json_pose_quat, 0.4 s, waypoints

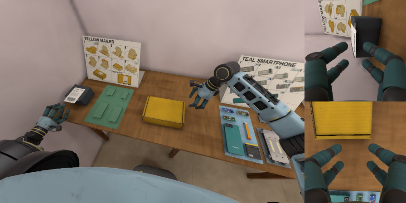R 503 -132 138, 0 25 -97, 100 0 0, 45, tips 18 -31 131, 19 31 131, -19 30 131, -19 -30 131. L 342 589 80, 99 -2 -14, -14 0 -99, 25, tips 19 21 131, 19 -21 131, -19 -20 131, -19 21 131. Base. Head 12 55. Camera 123 16 628, 56 12 -82, 21 -98 0
{"right": {"position": [0.503, -0.132, 0.138], "rotation": [0.091, -0.700, -0.703, -0.090], "gripper": 0.045, "thumb": [0.018, -0.031, 0.131], "index": [0.019, 0.031, 0.131], "middle": [-0.019, 0.030, 0.131], "ring": [-0.019, -0.030, 0.131]}, "left": {"position": [0.342, 0.589, 0.080], "rotation": [0.457, -0.529, 0.538, -0.471], "gripper": 0.025, "thumb": [0.019, 0.021, 0.131], "index": [0.019, -0.021, 0.131], "middle": [-0.019, -0.020, 0.131], "ring": [-0.019, 0.021, 0.131]}, "base": [0.000, 0.000, 0.000], "head": [0.209, 0.959]}

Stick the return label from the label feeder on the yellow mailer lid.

{"right": {"ring": [-0.019, -0.030, 0.130]}, "left": {"position": [0.388, 0.589, 0.076], "gripper": 0.016, "thumb": [0.019, 0.019, 0.132], "index": [0.019, -0.018, 0.131], "middle": [-0.019, -0.018, 0.131], "ring": [-0.019, 0.018, 0.131]}}
